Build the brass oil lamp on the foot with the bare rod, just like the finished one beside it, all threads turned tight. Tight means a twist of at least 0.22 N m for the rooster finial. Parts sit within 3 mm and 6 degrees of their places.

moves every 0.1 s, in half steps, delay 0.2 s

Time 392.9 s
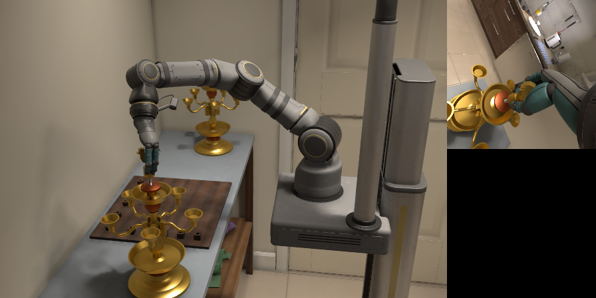C525 R454636514488599498523500403017t513524604i519553605m505554605e512607586

R499508503t500516495
R499510503
R501512502
R501514502
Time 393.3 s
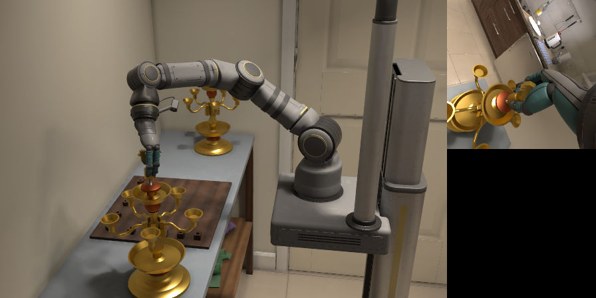C525 R454638514488599498523500403017t513524604i519553605m505554605e512608587

R501516502
R501512502
hold
hold
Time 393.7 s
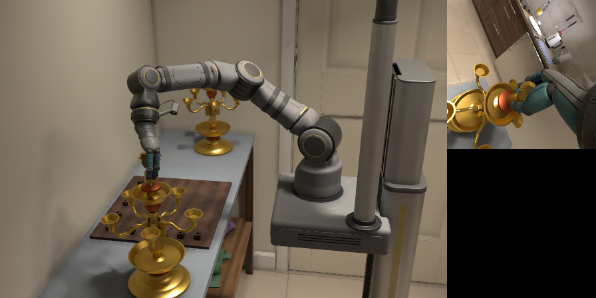C525 R454640514488599498523500403017t513524604i519553605m505554605e512608587

hold
Rt500512497i500495499m500493498
Rt500504499i500498499m500498499
R500496504501500497500t500499500i500501500m500501500
R499492503500500496500t500499500m500501500
R499480503503500492500t500498500i500502500m500501500
R498468501501500488500t500498500i500502500m500502500
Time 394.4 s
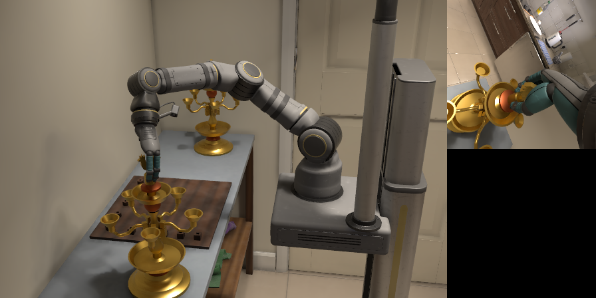C525 R454641514489599498523500403020t512522604i520554605m505556605e511608587

R497458499502500486500t500494500i500506500m500505500
R499456498503500483500t500489500i500513500m500511499
R512466488502502486500t500485500i500516500m500515500
R528476479502504490500t500488500i500513500m500512500
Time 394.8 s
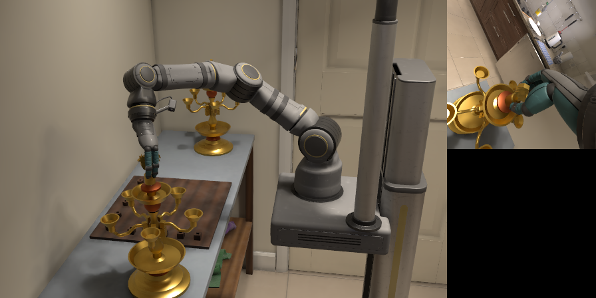C525 R454636514494600499523500403029t512518604i520559605m505560605e510609582

R538486472
R539492469501504497500
R531496466500504500500
R520498462500504500500
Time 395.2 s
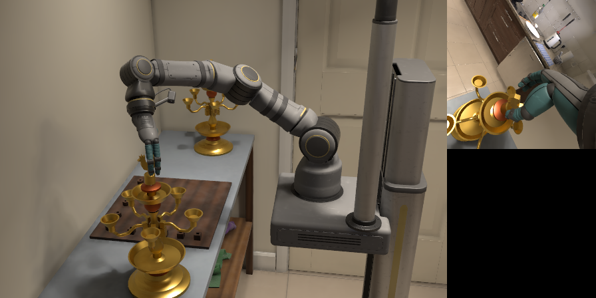C525 R457633511500600500522500402055t512506604i520574605m505573605e510608580

R507500457500506500500
R495500456t502502500
R480500461500506500500
R470500468t501504501
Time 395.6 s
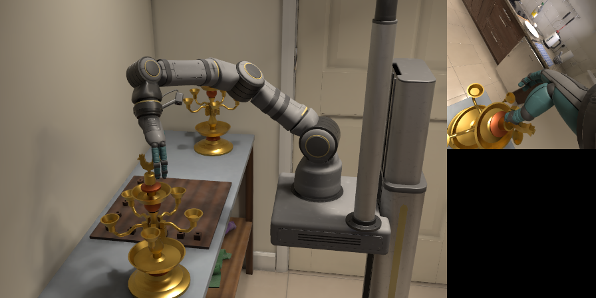C525 R461632505500600500519500402060t512502604i520574605m505574605e511606577

R460500481498506501500
R455498492t499505500
R455500507500504500500t498504500
R456500520500504500500t497502500
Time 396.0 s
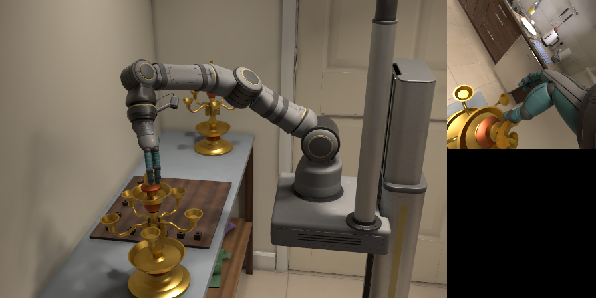C525 R457633500500600500516500401058t515503605i520574605m505574605e508610569

R464502532500504500500t496500500
R474500540500506500500t495498500
R488500547t496496499
R502498548500504500500
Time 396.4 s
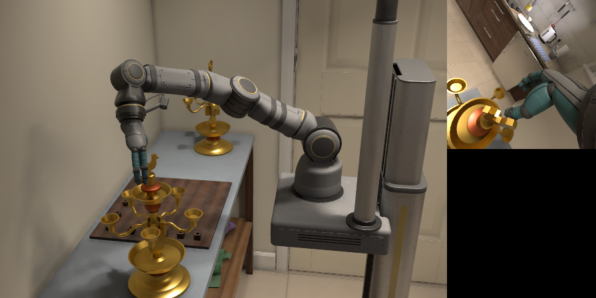C525 R450633502500600500514500401053t514508605i520574605m505574605e507613565

R515498544500504500500t499495499
R527498536500504500500e520476572
R538498525500506500500t501496500
R543498513t502496500
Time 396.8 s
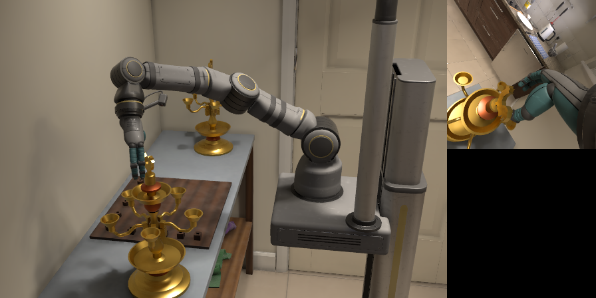C525 R450633509500600500511500401056t510506604i520574605m505574605e508610574

R544498500500506500500t503497500
R542500485t504498500
R534500474500504500500t504500500
R526500464500504500500
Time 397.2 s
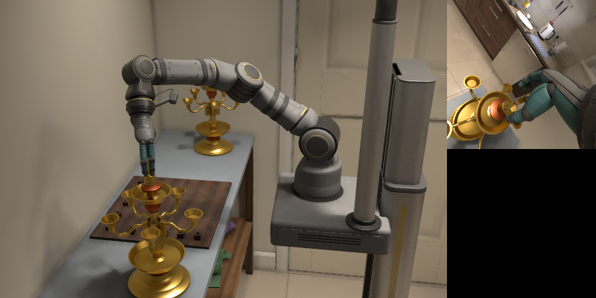C525 R456633510500600500509500400060t510502604i520574605m505574605e512605582

R512498459500506500500t504502501
R498498457
R484498459498506501500t503504501
R473500464
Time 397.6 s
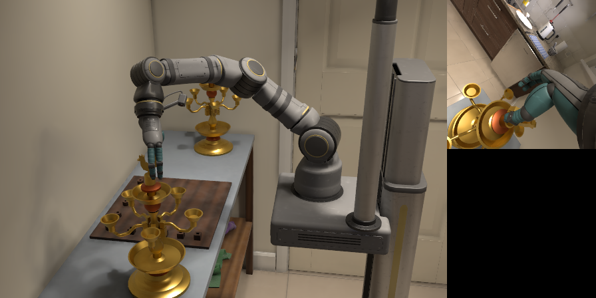C525 R460633506500600501507501400061t512501604i520574605m505574605e513604581

R463500477500506500500t500505500
R457500489t499506500
R455500503500506500500t498505500
R455500516t496504500
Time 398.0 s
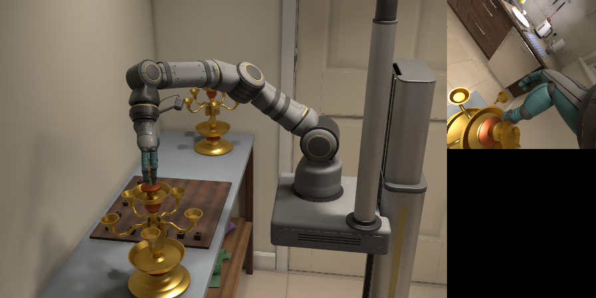C525 R457633500500600500504500400060t516502605i520574605m505574605e511606575

R460500529500504500500
R469500538500504500500t495500500
R483500545500504500500t495498500
R497500547500504500500t496496500
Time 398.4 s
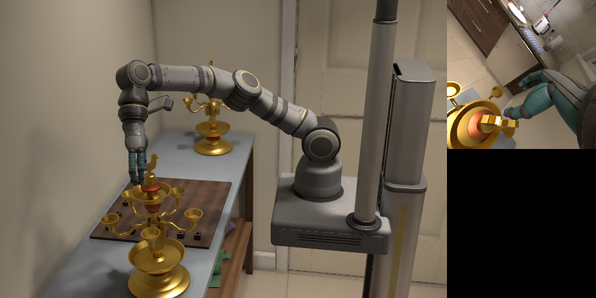C525 R450633501500600500501500400053t515509605i520574605m505574605e508610569

R512498545500504500500t498495500
R524498539500506500500t499495499
R535498528t501495499
R543498518500506500500e527474556
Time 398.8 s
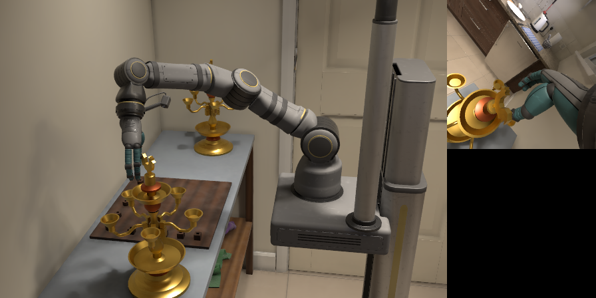C525 R449633508500600501499501400055t510507605i520574605m505574605e510608576

R544500504t502497500e526478543
R542500492499504498500t503498500
R531500490t504498500
Rt504499500
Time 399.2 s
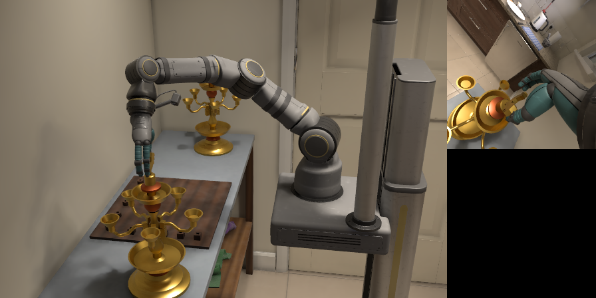C525 R454633511500600501496501400058t510503604i520574605m505574605e513604582

Rt504500500
Rt503502501
Rt503502501
Rt503503501
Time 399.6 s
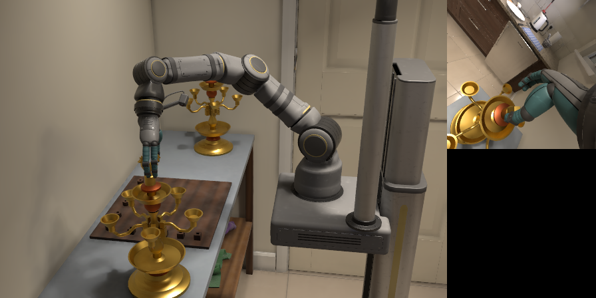C525 R458633509500600500495500400060t512501604i520574605m505574605e515603584

hold
Rt502503500
hold
Rt502503500
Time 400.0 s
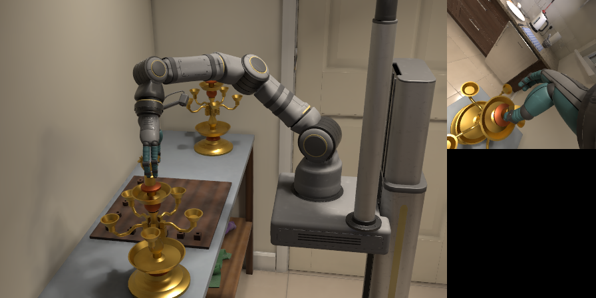C525 R458633509501600500495500400059t513502605i520574605m505574605e515603584

hold
Rt501502500
R500498500t501502500
R505498491498502501500
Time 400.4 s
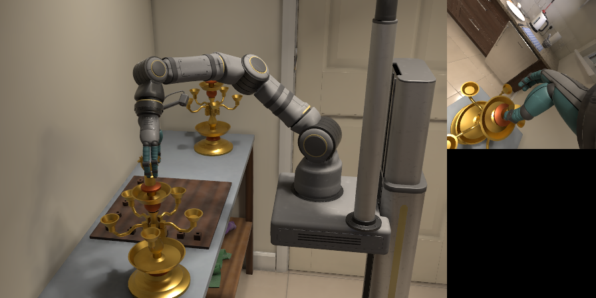C525 R458633509501600500495500400058t514504605i520574605m505574605e515603584

R510498478498504501500t500502500
R509498467t500503500
R503498459501504502500
R490500458500504500500
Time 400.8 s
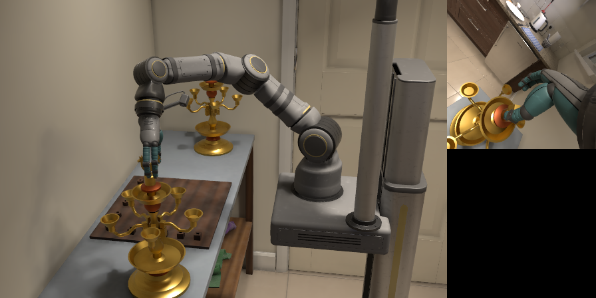C525 R459633508500600500494500400058t514503604i520574605m505574605e515602584

R478500462500506500500t500503500
R467500471500506500500
R460500481500506500500
R455500494t499503500
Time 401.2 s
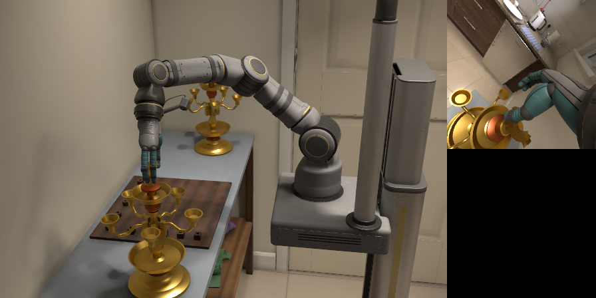C525 R457633501500600500492500400058t514503604i520574605m505574605e513604578

R454498505501504502500t498503500
R457500522501504502500t497502500
R465500534500506500500t496501500
R478500543t495499500
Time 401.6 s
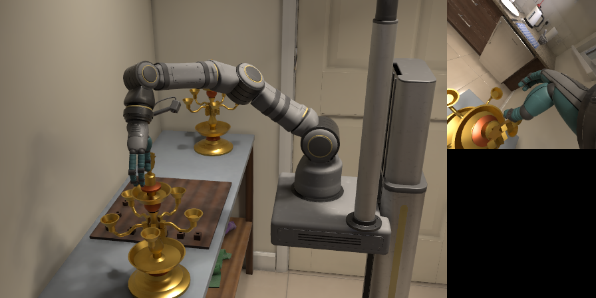C525 R452633500500600500489500401056t515506604i520574605m505574605e510606573

R488500547500504500500t496498500
R504498547500504500500t497496500
R517498543500504500500
R529498535500506500500t500495500
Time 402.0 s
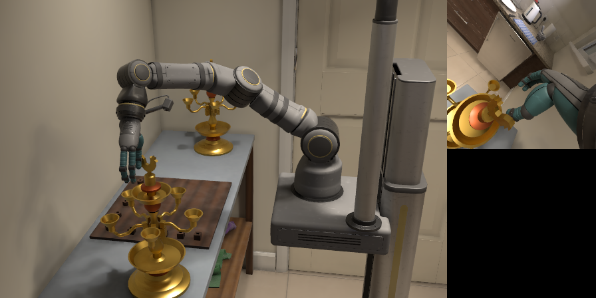C525 R447633505500600500486500401054t511508605i520574605m505574605e510607575

R538498525
R543500511500506500500t502496500
R544500500t503497500
R541500484500504500500
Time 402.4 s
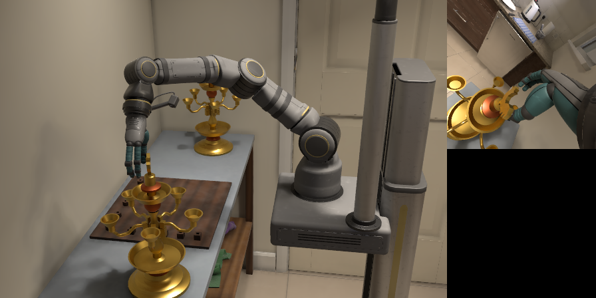C525 R450633510500600500484500401057t510505605i520574605m505574605e513604581

R534500474500504500500t504498500
R521498464498506501500
R510498458t504500500
R496498458498506501500t503502500
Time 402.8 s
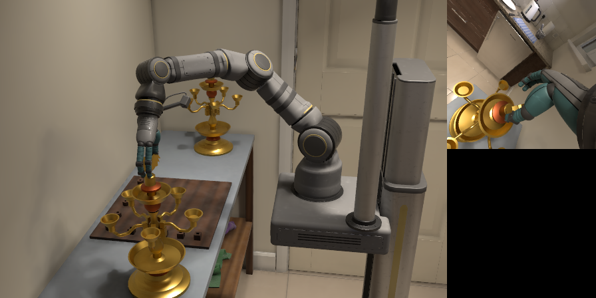C525 R456633509500600501482501402060t511502605i520574605m505574605e518600584

R484500459t503503500
R472500467500506500500t502504500
R462500475t501505500
R456500491500506500500t500506500
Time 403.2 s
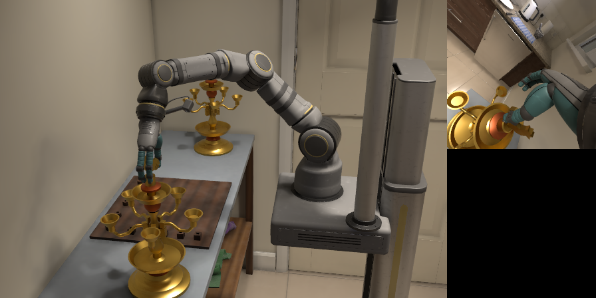C525 R457633503500600500479500402062t514500604i520574605m505574605e517600580

R453500504t499506500
R455500518500504500500t497505500
R461500531500504500500
R472500541500504500500t495502500
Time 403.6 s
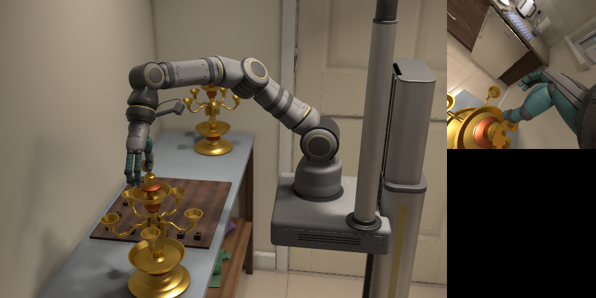C525 R451633500500600500476500403058t517504604i520574605m505574605e513603575

R484500547500504500500t495499500
R500498548500504500500t495497500e509492540
R514498544500504500500t497496500e519486546
R526498539500506500500t498495500
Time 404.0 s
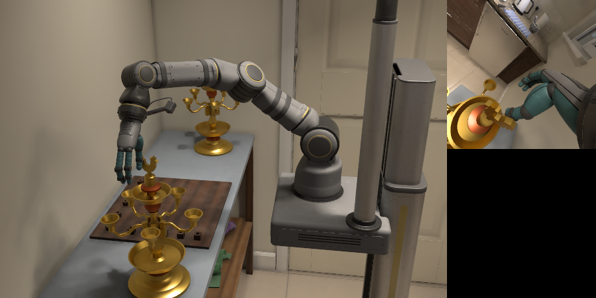C525 R446634505500600500474500404053t513509604i520574605m505574605e512604576

R536498530t500495500
R542498516500506500500
R543500503t502496500
R536500497500504500500t503497500
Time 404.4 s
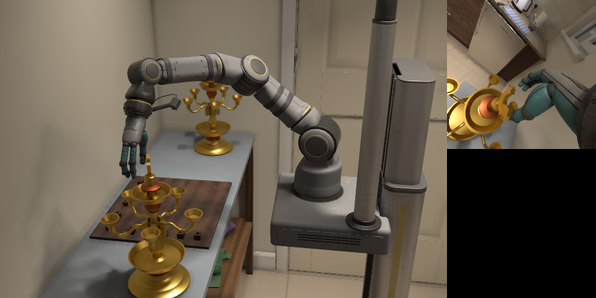C525 R449633510500600500471500404056t510506604i520574605m505574605e515602582

hold
Rt504499500
hold
hold
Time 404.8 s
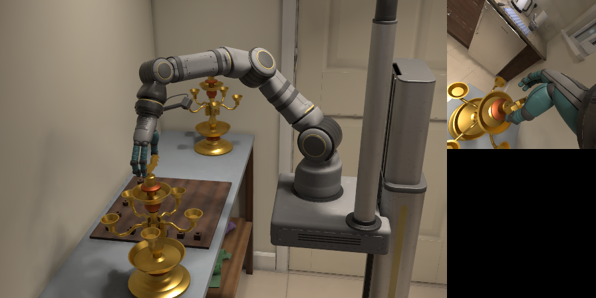C525 R454634510500600500469500405059t510502604i520574605m505574605e520598585

Rt503501500
hold
R502498504500492500500t503502500
R501498508500482500500
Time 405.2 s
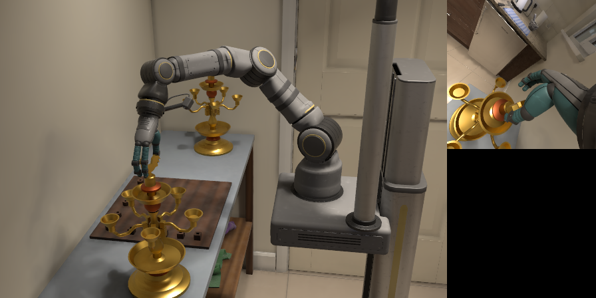C525 R455634510500600500469500405059t512502604i520574605m505574605e520598585

R502498510500472500500
R504498514499466498500
R504498514500464500500t499501500
R504498514500464500500
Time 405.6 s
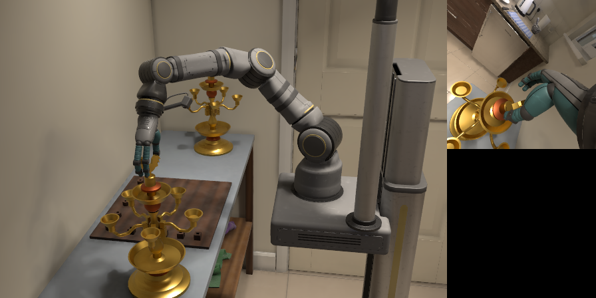C525 R455633511500600500478500402058t514504604i520574605m505574605e518600586

R503498512500472500500t498500500
hold
hold
Rt500502500i500499500m500499500
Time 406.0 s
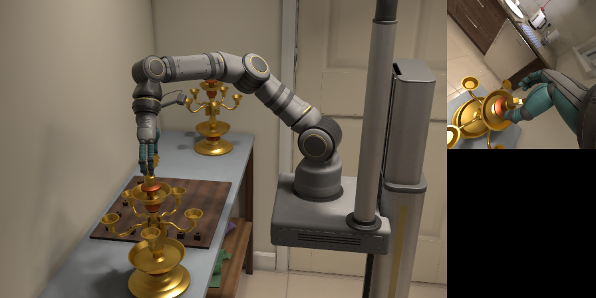C525 R456633513500600500495500400057t513504604i520574605m505574605e515603585

Rt500508500i500494500m500493500
Rt500513500i500488500m500488500
Rt500513500i500488500m500488500
Rt500511500i500488500m500488500
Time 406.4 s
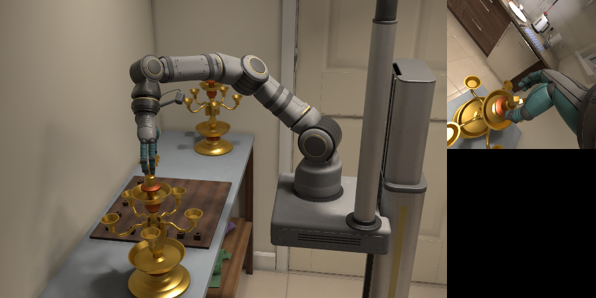C525 R456633513500600500498500400049t513508604i520571605m505570605e514603585

Rt500508500i500494500m500495500
Rt500502500i500495500m500495500
Rt500498500i500499500m500499500
Rt500503499i500497499m500497499
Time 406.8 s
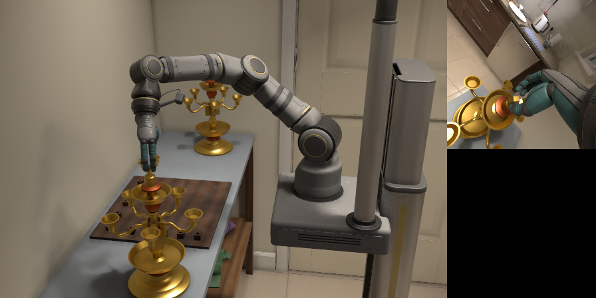C525 R456633513500600500498500400025t513520605i520558606m505558606e514603585

Rt501512497i499493498m500494497
Rt501518495i499491497m500491496
Rm500493498
Ri500496499
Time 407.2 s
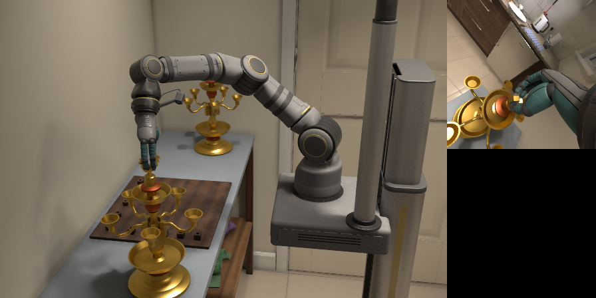C525 R456633514500600500498500400014t513524603i519551604m505551603e514603585

Rt501503500i500501502m500499501
R499498498t500501500i500503502m500500501
Rt500499501m500501501
Rt500501500i501501500m500500501
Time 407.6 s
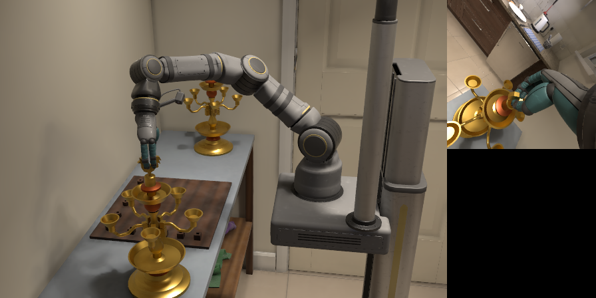C525 R456633513500600500498500400010t513527603i519549604m505550604e514603585

Rt500498501i501504501m500504501
Rt500497501i501505501m500505501
hold
hold
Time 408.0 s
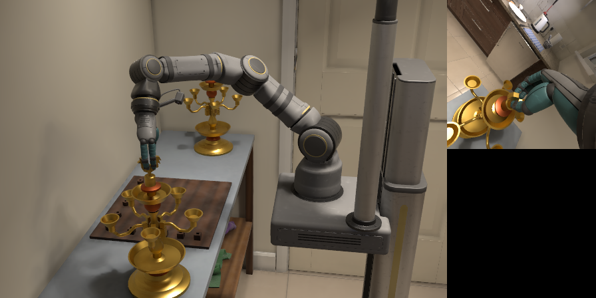C525 R455633513500600500498500400015t513525604i520552605m505552605e514604585

Ri500501500
R501498502500502500500
R501500502500514500500
R499500503500530500500
R499500503500542500500
R498500501498548501500
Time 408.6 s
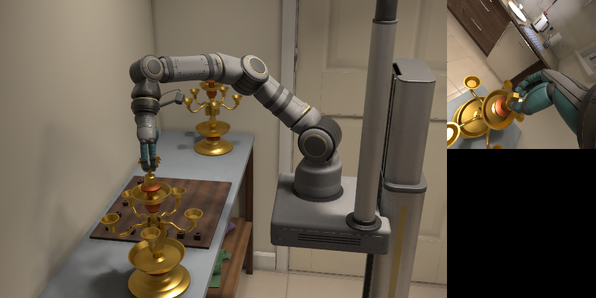C525 R455633513500600500495500400020t513522605i520555605m505555605e516602586

R500500500498550501500
R498500501500552500500
R498500501500552500500t500501500
R499498498500552500500
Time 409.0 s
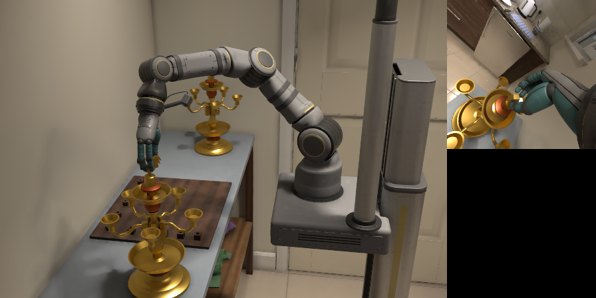C525 R455633513500600500470500405020t513522605i520555605m505555605e522596587

R499498498498552501500
R499498498498552501500t501502499
R497498499500552500500t502502499
R497500499500552500500
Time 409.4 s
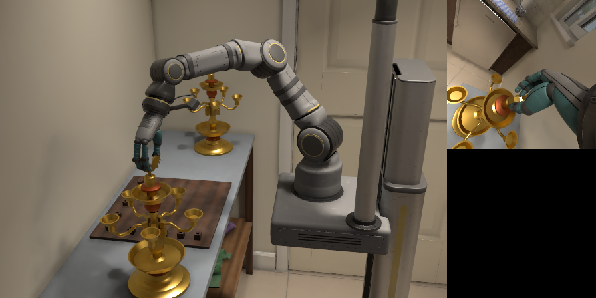C525 R455633513500600500445500417021t511521605i520555605m505556606e530590584

R497500499500552500500t503503499
R497498499500552500500
R497498499500552500500t504504500
R496498500500552500500t504504500
